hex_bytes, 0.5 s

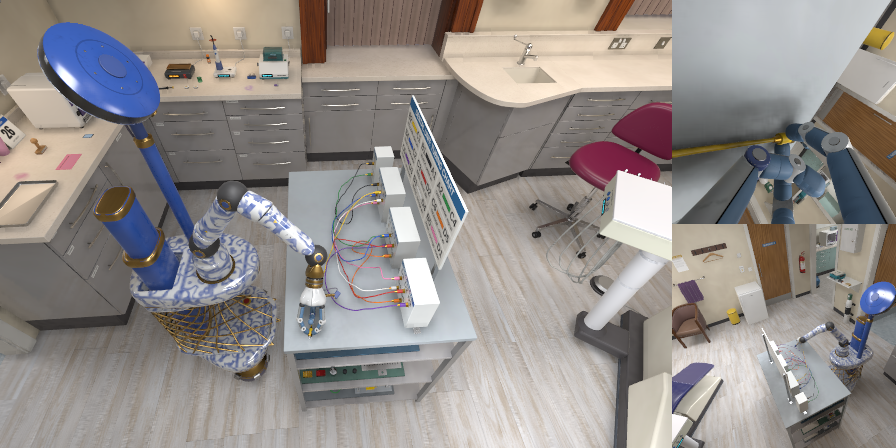R -68 1057 447, -7 70 -71, -6 -71 -70, 19, tips 0 29 102, 11 5 146, -11 4 146. Base. Camera 1968, 1 75 66, 100 -2 0

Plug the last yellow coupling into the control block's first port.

8B28BF50E7F297B688FAB8008018027FA810802809813802800800800
